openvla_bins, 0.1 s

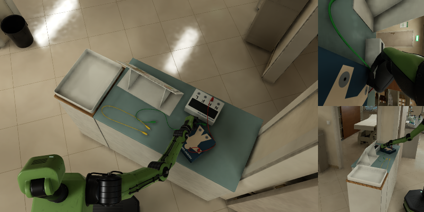R 239 116 1749, 71 20 68, -11 -92 38, 0, tips 18 39 107, 19 54 109, 6 43 74, -10 40 66. Base. Camera 2526, 3 -39 -92

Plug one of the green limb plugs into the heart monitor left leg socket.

128 128 128 128 128 128 0 128 128 128 128 128 128 128 128 128 128 128 128 128 128 128
